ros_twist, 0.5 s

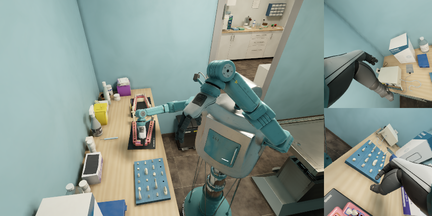R 313 -492 136, 0 -1 -100, 70 72 -1, 10, tips 15 29 125, 15 64 126, 7 44 71. L 485 -5 693, 8 0 -100, -100 0 -8, 96, tips 15 12 123, 21 -106 124, 4 -106 125. Base. Camera 873 233 1108, -59 -56 -58, -69 73 -1

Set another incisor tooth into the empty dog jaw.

right_twist: {linear: {x: 0.173, y: 0.220, z: -0.003}, angular: {x: 0.00, y: 0.00, z: 0.10}}
right_gripper: {position: 0.010}
right_thumb: {thumb_x: 0.000, thumb_y: 0.000, thumb_z: 0.000}
right_index: {index_x: 0.000, index_y: 0.000, index_z: 0.000}
right_middle: {middle_x: -0.001, middle_y: 0.000, middle_z: 0.006}
left_twist: {linear: {x: 0.000, y: 0.000, z: 0.000}, angular: {x: 0.00, y: 0.00, z: 0.00}}
left_gripper: {position: 0.096}
left_thumb: {thumb_x: 0.000, thumb_y: 0.000, thumb_z: 0.000}
left_index: {index_x: 0.000, index_y: 0.000, index_z: 0.000}
left_middle: {middle_x: 0.000, middle_y: 0.000, middle_z: 0.000}
cmd_vel: {linear: {x: 0.000, y: 0.000}, angular: {z: 0.000}}
